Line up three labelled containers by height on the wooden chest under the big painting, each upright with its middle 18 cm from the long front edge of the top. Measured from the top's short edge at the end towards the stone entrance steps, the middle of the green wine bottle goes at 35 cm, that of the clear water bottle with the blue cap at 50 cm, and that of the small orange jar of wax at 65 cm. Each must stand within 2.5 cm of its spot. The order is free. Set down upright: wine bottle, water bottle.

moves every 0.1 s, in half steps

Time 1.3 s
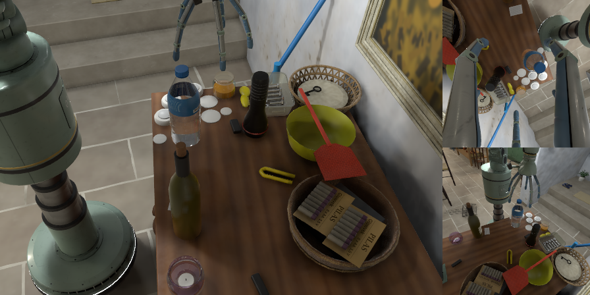C547 R500636465500600500469500595182t500400692i595469692m559581692r441581692l405469692e449552459

hold
R489508504500498500500t500506500i494502500m497495500r503495500l506502500
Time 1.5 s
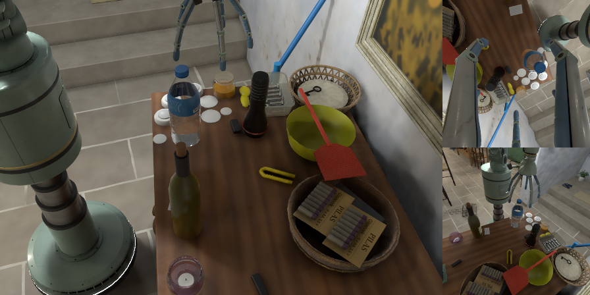C547 R500636465500600500469500595182t500400692i595469692m559581692r441581692l405469692e449552459

R475518509500494500500t500512500i489504500m493491500r507491500l511504500
R455530516500488500500t500511500i489504500m493491500r507491500l511504500
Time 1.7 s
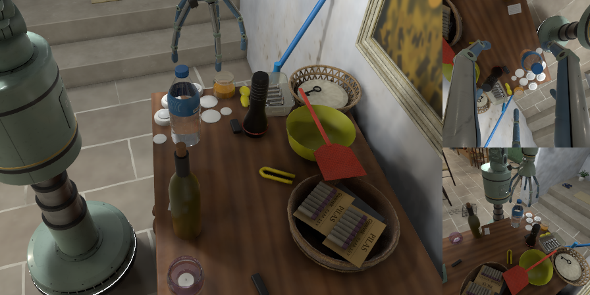C547 R496639466500600501466500594169t500409692i586472692m553574692r447574692l414472692e446551462

R444538519500480500500t500509500i490503500m494491500r506491500l510503500
R440542519498478500500t500506500i490503500m494491500r506491500l510503500
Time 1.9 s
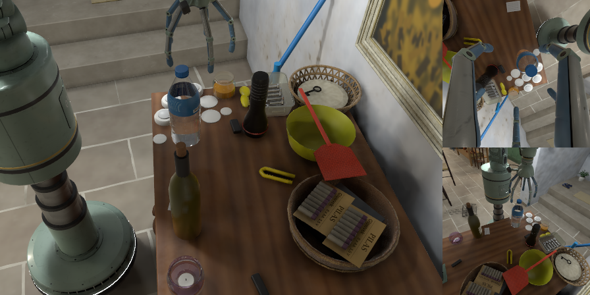C547 R490643468500600501459499591157t500414692i580474692m550569692r450569692l419474692e441550470

R444540518498480501500t500505500i490503500m494491500r506491500l510503500
R456534514498484501500t500505500i490503500m494491500r506491500l510503500
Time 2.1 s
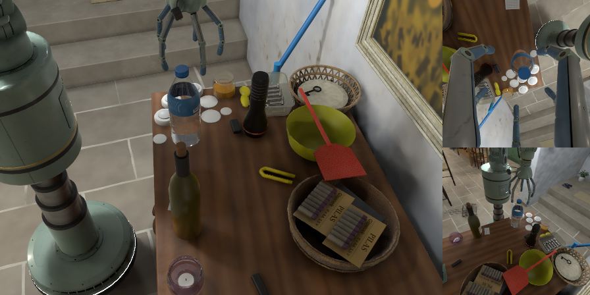C547 R484647469500600501454499589145t500418692i574476692m546563692r454563692l426476692e437551477

R464524512498490501500t500507500i490503500m494491500r506491500l510503500
R476516507t500508500i496501500m498497500r502497500l504501500
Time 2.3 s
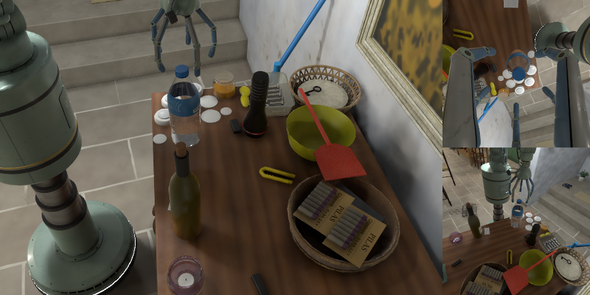C547 R481650470500600501451499587133t500422692i568478692m542557692r458557692l432478692e434552481

R491508504498498501500t500509500i496501500m498497500r502497500l504501500
Rt500503500i499500500l501500500e502492499
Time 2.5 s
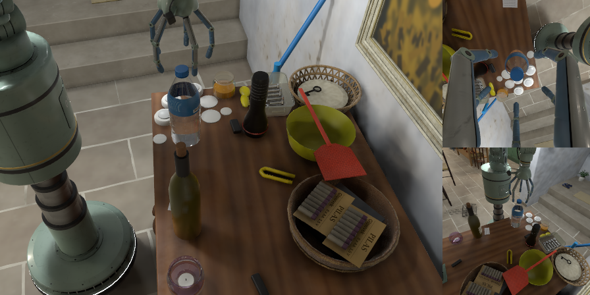C547 R480650470500600500450500587129t500428692i567478692m541557692r459557692l433478692e433552483

Rt500507501i483505500m489485500r511485500l517505500
R498500500t500500499i499500500m499499500r501499500l501500500
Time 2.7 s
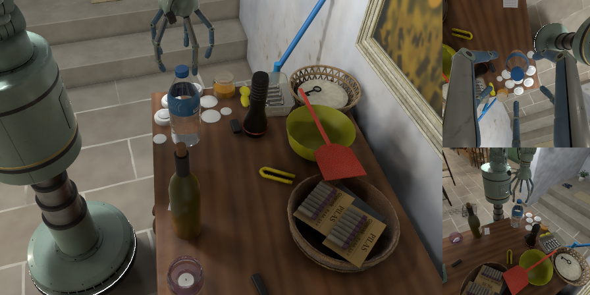C547 R481650470500600500450500587115t500430692i559481692m536549692r464549692l441481692e434551482

Rt500503500i498501500m499498500r501498500l503501500
Ri508498499m505507499r495507499l492498499
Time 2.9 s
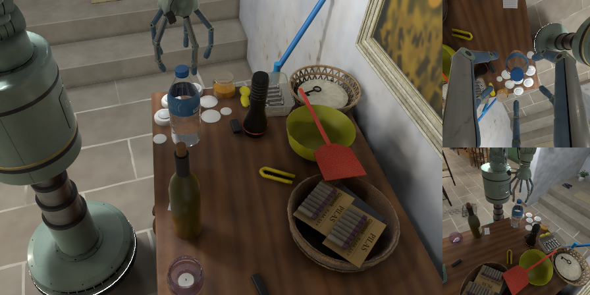C547 R480650470500600500450500587120t500430692i562480692m538552692r462552692l439480692e434551482

Rt500501500i500500499m500500499r500500499l500500499
R498514501t500505500
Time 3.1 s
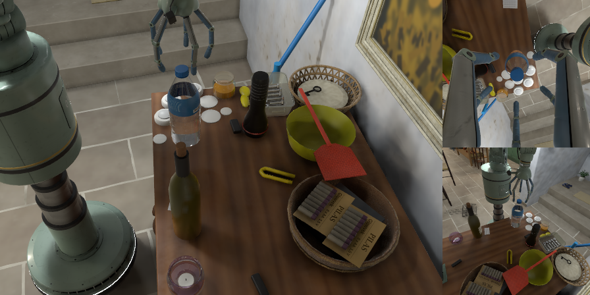C547 R480650470500600500450500587120t500431692i563480691m539553691r461553691l437480691e434551482

R498534501t500507499i492503500m495493500r505493500l509503500
R500560500t500503500i499500501m499499501r501499501l501500501
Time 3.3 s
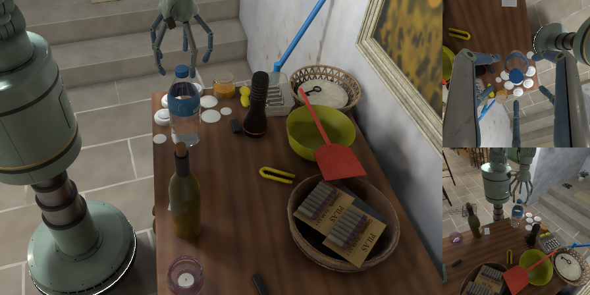C547 R480655470499600500451500587111t500437691i559481691m536550691r464550691l442481691e435553482

R502580499
R502592500t500499500i503499500m502503500r498503500
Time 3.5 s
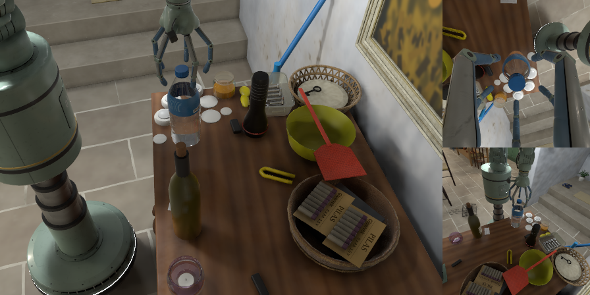C547 R480664470499600500450499587114t500435692i561480692m537551692r463551692l440480692e437557482

R500594502
R498584501
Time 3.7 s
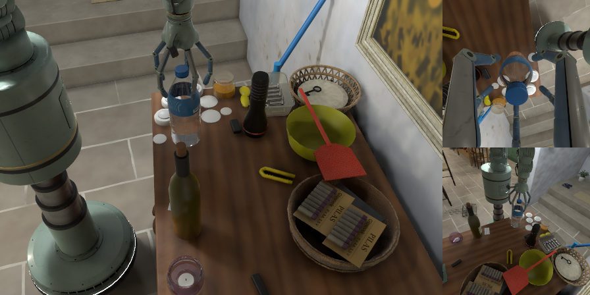C547 R480674470499600500451499587115t500436691i561480691m538552691r462552691l439480692e440563483

R502570500t500502500
R500554500t500506500i495502500m497496500r503496500l504501499
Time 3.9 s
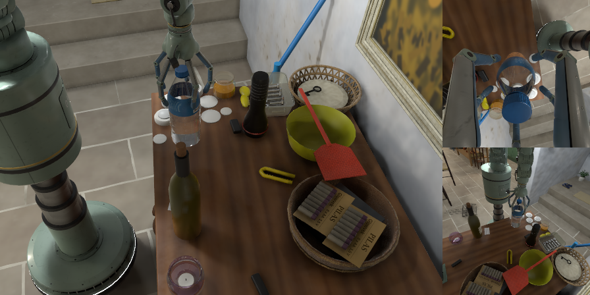C547 R480681470499600500450499587115t500437691i561480691m538552691r462552691l439480692e443567482

R502538500
R498524501m497496500r503496500l504501500
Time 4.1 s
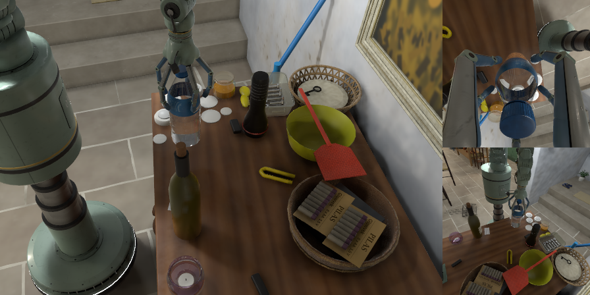C547 R480685471499600500450500587106t500441691i557482691m535549691r465549691l442481691e444570482

Ri495502500m497496500r503496500l505502500
Ri495502500m497496500r503496500l505502500
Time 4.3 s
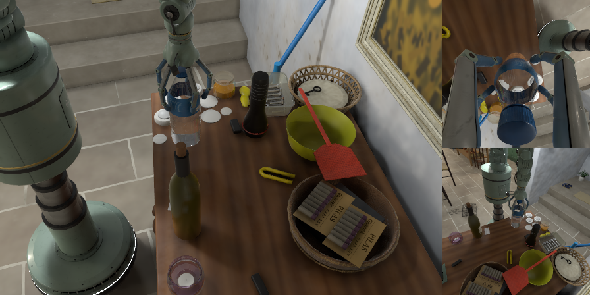C547 R480685470500600500450500587103t500442691i555482691m534546691r466546691l445482691e444570483

Rt500504500m497496500r503496500l505502500
Rt500505500i495502500m497496500r503496500l505502500
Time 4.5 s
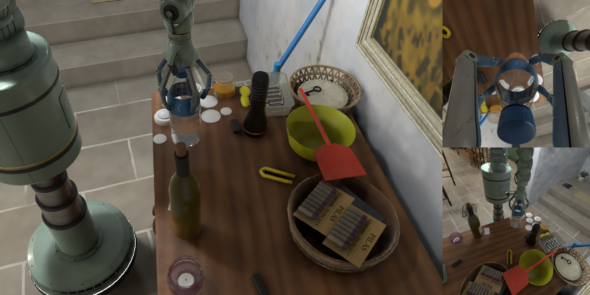C547 R480685471500600500450500587097t500444691i552483691m532544691r468544691l448483691e444570483

Rt500505500i495502500m497496500r503496500l505502500
Rt500505500m497496500r503496500l505502500
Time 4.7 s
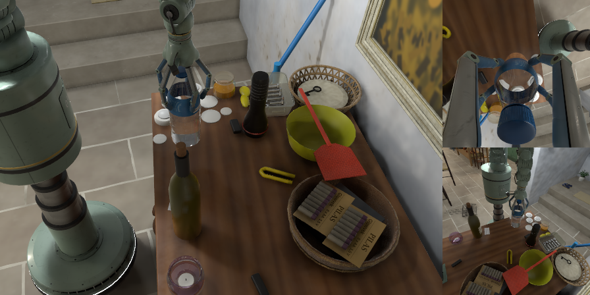C547 R480685471500600500450500587092t500447691i550484692m531542692r469542691l451484691e444570483

Rt500505500i499500500m497496500r503496500l505502500
Rt500501500m500501500r500501500l499500500
Rt500515498i479507497m487482497r513482497l520507497
Rt500529493i459513489m475465489r525466489l540513489
Rt500540490i446518482m467454482r533454482l554517482
Rt500539490i447517482
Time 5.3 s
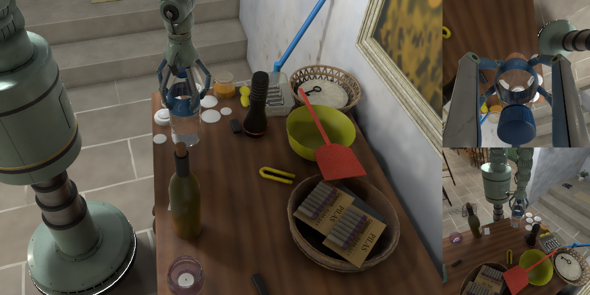C547 R480685471500600500451500587087t500450691i547485691m529540691r471540691l453485691e444570483

hold
hold
R504480493l552517482
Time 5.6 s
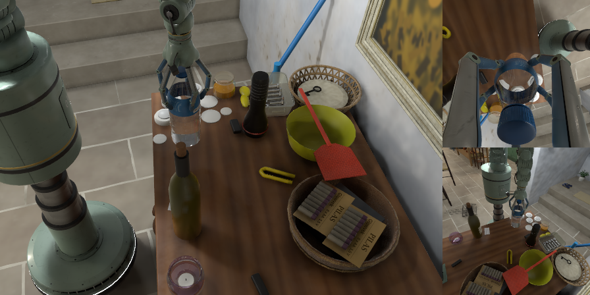C547 R480685470500600500451500587087t500450691i547485691m529540691r471540691l453485691e444570483

R508460483500498500500
R520446458500494498500
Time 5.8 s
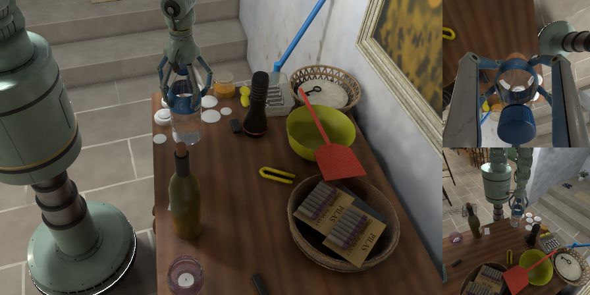C547 R481681468500600500450500586087t500450691i547485691m529540691r471540691l453485691e444568482

R529442431500490500500
R538452410500482500500
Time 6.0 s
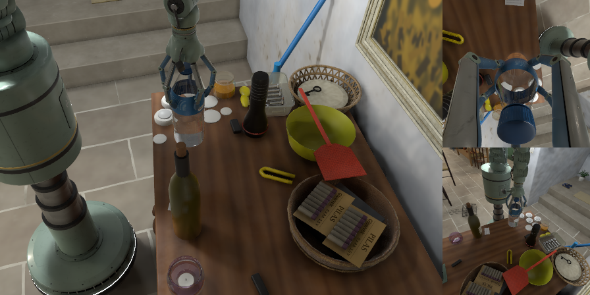C547 R485675460499600500446500584087t500450691i547485691m529540691r471540691l453485691e445565475

R544466402500476498500
R541480397500470500500
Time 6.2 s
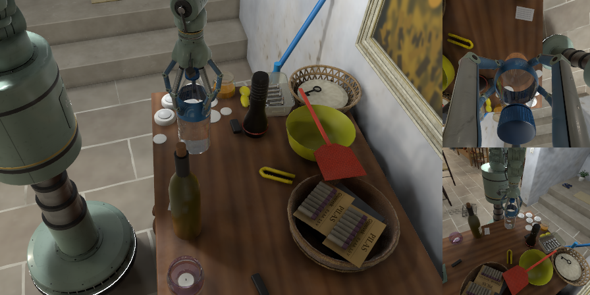C547 R489673450499600500438500578087t500450691i547485691m529540691r471540691l453485691e449564465

R543482397500468498500
R545486396501466496500
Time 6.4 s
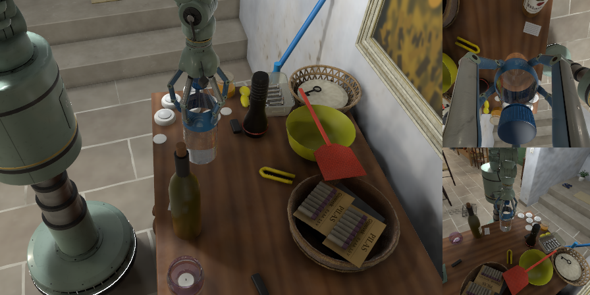C547 R494672439499600500428500570087t500450691i547485691m529540691r471540691l453485691e452564454

R543494399500468498500
R543504399500470498500
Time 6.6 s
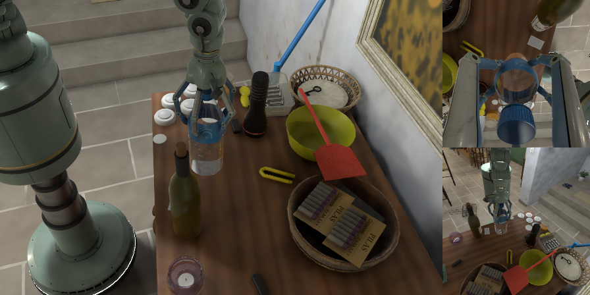C547 R499672428499600500421499561087t500450691i547485691m529540691r471540691l453485691e455567442

R539512405500474498500
R530522419500482498500
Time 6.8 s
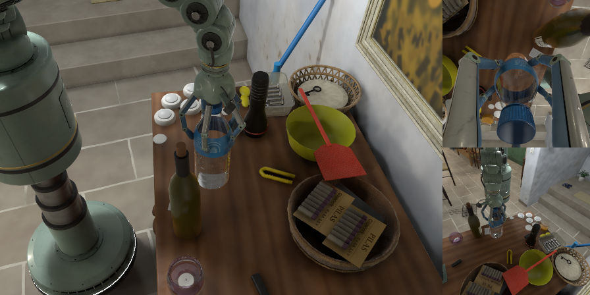C547 R503674418498600500416499554087t500450691i547485691m529540691r471540691l453485691e457573431

R526528434501488496500
R516530461
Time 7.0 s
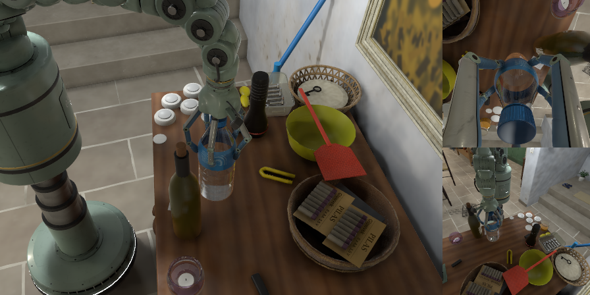C547 R505677412499600500414499550087t500450691i547485691m529540691r471540691l453485691e459579423

R509526480
R501516496
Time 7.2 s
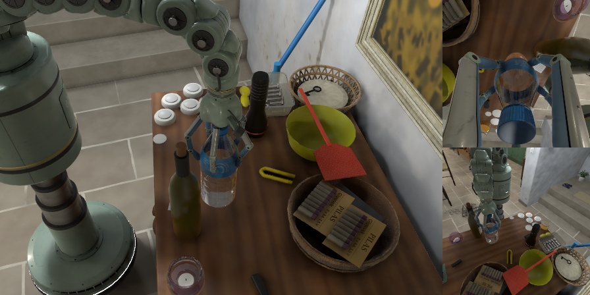C547 R506681410499600501414499550087t500450691i547485691m529540691r471540691l453485691e459582420

hold
hold
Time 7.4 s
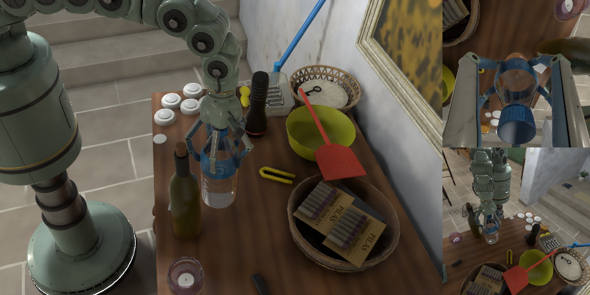C547 R506681410500600500414500550087t500450691i547485691m529540691r471540691l453485691e459582420

hold
hold
hold
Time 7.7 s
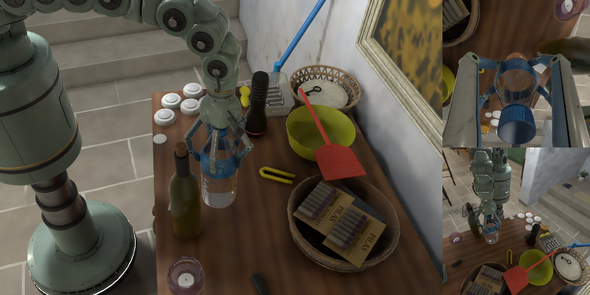C547 R506681410500600500414500550087t500450691i547485691m529540691r471540691l453485691e459582421

hold
R500494502
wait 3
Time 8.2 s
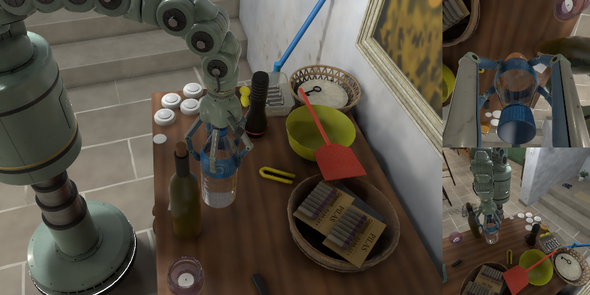C547 R506681410500600500414500550087t500450691i547485691m529540691r471540691l453485691e459582421

R500506500
R500516500
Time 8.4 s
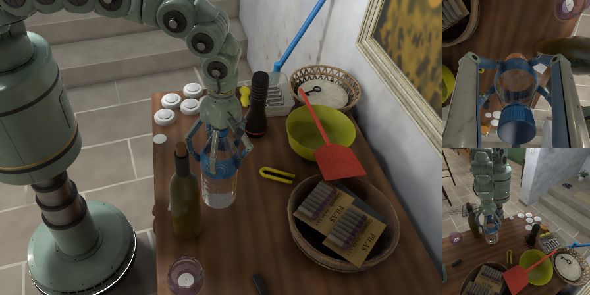C547 R506682410500600500414500550087t500450691i547485691m529540691r471540691l453485691e459583421

R500518502
R500516500t500529494i460514489m475466489r525466489l540514489
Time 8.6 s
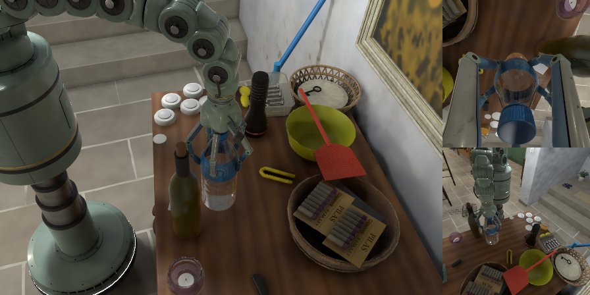C547 R506685410500600500414500550087t500450691i547485691m529540691r471540691l453485691e460584421

R498510500t500510499i486505498m491488498r509488498l514505498
R498504500t500499500i501500500m500501500r500501500l499500500
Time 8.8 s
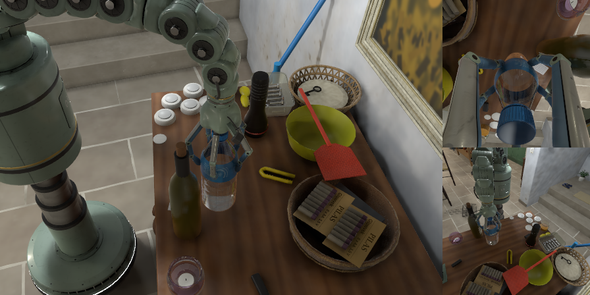C547 R506685410500600500414500550090t500449691i549484691m530542691r470542691l451484691e460585421

Rt500499500i501500500m501501500l499500500
Rt500498500i502499500m501501500r499501500l499500500
Rt500498500m501501500r499501500l499500500
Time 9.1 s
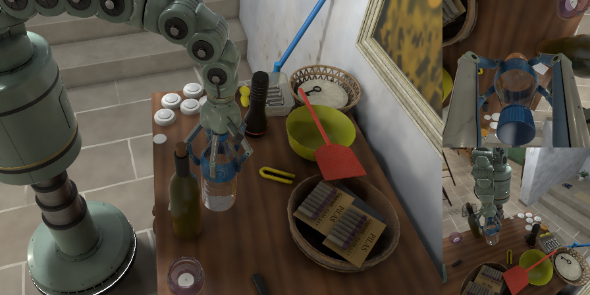C547 R506686410500600500414500550092t500448691i550484691m531542691r469542691l450484691e460585421

Rt500495500i505498500m503504500r497504500l495498500
Rt500490500i510497500m506508500r494509500l489496500
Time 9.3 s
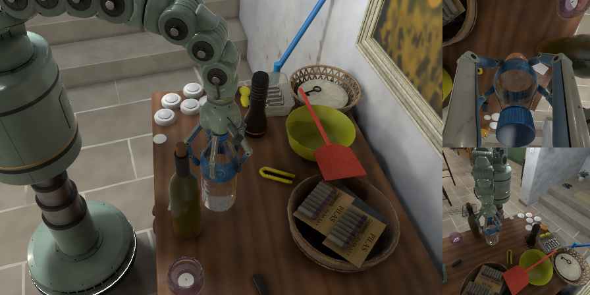C547 R506686410500600500414500550095t500446691i551483691m532543691r468543691l449483691e460585421

Rt500486500i514495500m509512500r491512500l485495500
Rl490497500
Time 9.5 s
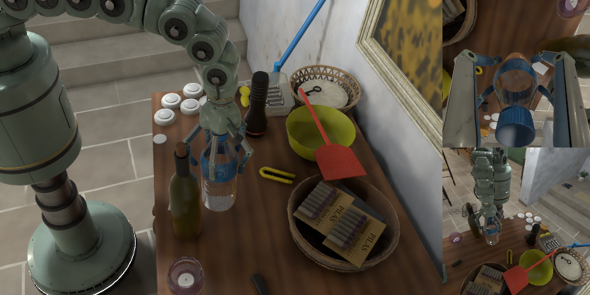C547 R506686410500600500414500550112t500437691i559481691m536550691r463551691l440480691e460585421

hold
Rr499501500
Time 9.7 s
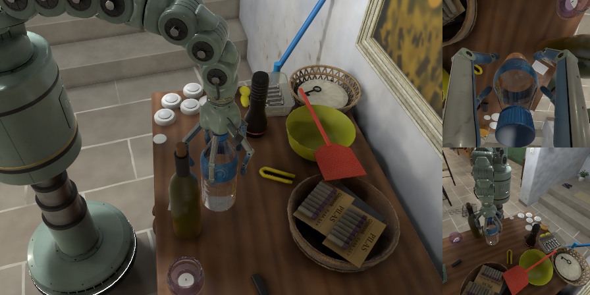C547 R506686410500600500414500550123t500432691i565479691m540555691r460555691l436479691e460585421

R500500498
hold
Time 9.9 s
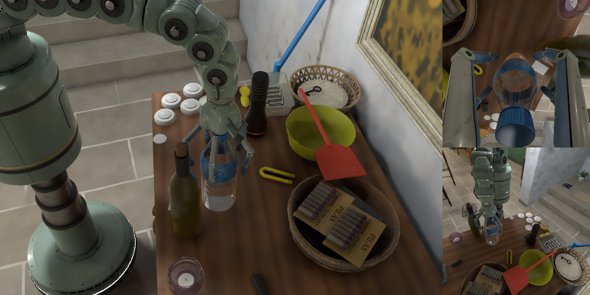C547 R506686410500600500414500550124t500432691i565479691m540555691r460555691l436479691e460585420

hold
hold
R500476500
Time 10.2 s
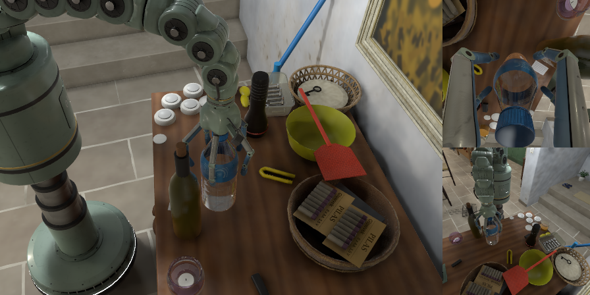C547 R506686410500600500414500550124t500432691i565479691m540555691r460555691l436479691e460584421

R500450500e494474499
R500422498e488460499
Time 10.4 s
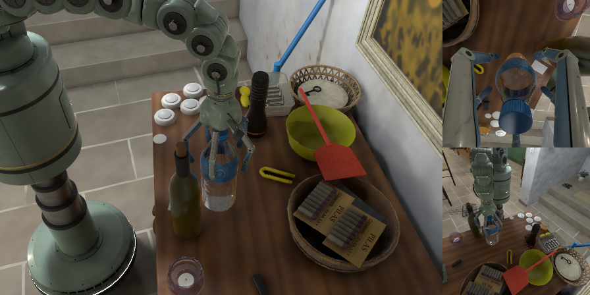C547 R506681410500600500414500550124t500432691i565479691m540555691r460555691l436479691e459582421

R499408498t500504500i497501500m498498500r502498500l503501500
R497402495t500510500i492503500m495493500r505493500l508503500
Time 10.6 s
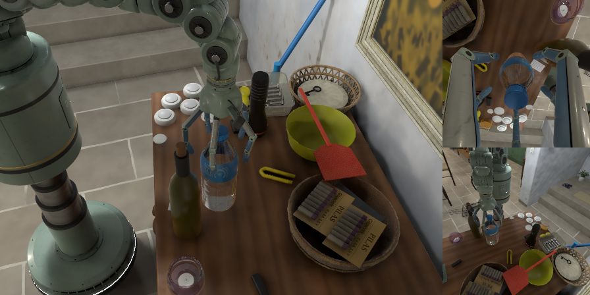C547 R506671410501600500414501550123t500433691i565479691m540555691r460555691l436479691e457577421

R495400495501502502500t500512500i488504500m493490500r507490500l512504500
R496396489501506502500t500509500i488504500m493490500r507490500l512504500
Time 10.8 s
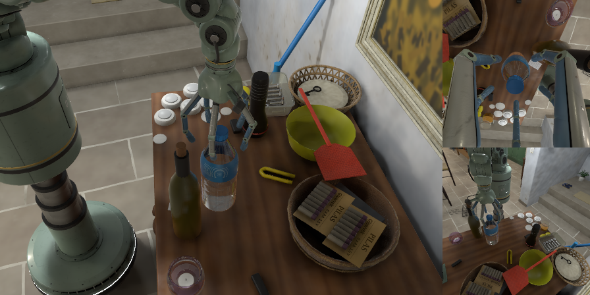C547 R506660409501600500414501551108t500441691i558481691m536549691r464549691l443481691e456571421

R494398482501510502500i488504500m493490500r507490500l512504500
R487406468501512502500t500503500i489504500m493490500r507490500l511504500e495460485
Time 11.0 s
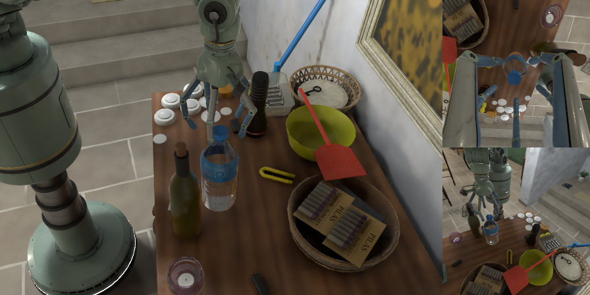C547 R506649408501600500416501554095t500445691i550484691m531543691r469543691l450484691e455567419

R474418453501514502500t500505500i489504500m493490500r507490500l511504500e491452486
R458434443501516502500t500510500i489504500m493490500r507490500l511504500e480452481
